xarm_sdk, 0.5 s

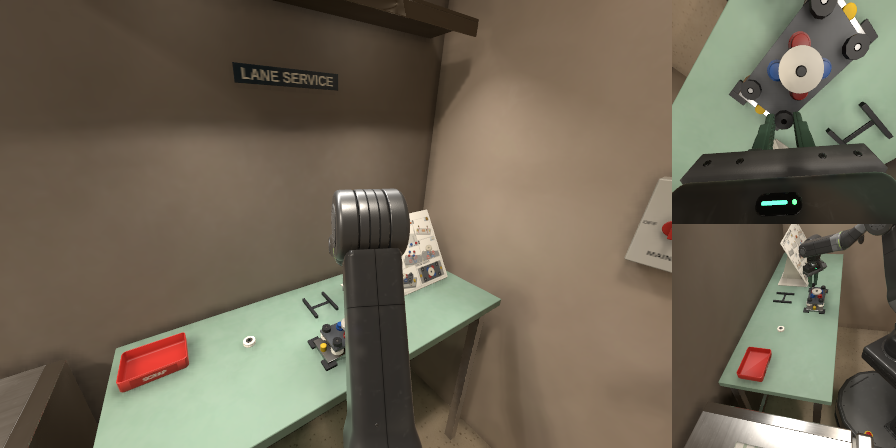R 587 145 70, 0 0 -100, -10 99 0, 25. Base. Camera -78 28 606, 90 27 -35, 29 -96 0
arm.set_servo_cartesian([586.6, 145.3, 70.3, 179.9, 0.1, -174.2])
arm.set_gripper_position(196)
base.move(0.0, 0.0, 0.0)

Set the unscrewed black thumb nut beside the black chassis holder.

arm.set_servo_cartesian([540.5, 117.5, 94.4, 180.0, 0.1, -229.0])
arm.set_gripper_position(0)
base.move(0.0, 0.1, 0.0)
